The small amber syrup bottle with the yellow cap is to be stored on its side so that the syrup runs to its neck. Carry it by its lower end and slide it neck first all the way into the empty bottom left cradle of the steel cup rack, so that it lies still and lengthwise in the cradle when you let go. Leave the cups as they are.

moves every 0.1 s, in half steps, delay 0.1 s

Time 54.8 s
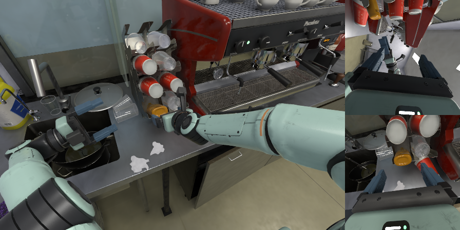C544 R497609365465553577591501541094e557535273 L453591345582488556478403511094e458569268

done
